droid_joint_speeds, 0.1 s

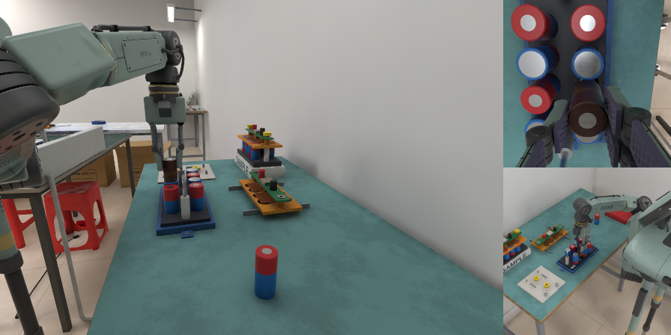R joints 68 109 -58 127 125 -102 -22, 537 15 118, 0 0 -100, -100 0 0, 30. Torso joints 518. Camera 550 -599 284, 29 91 -29, 96 -29 2

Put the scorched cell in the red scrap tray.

[0.11, 0.08, 0.29, -0.33, 0.19, -0.34, -0.22, 0.80, 0.002]
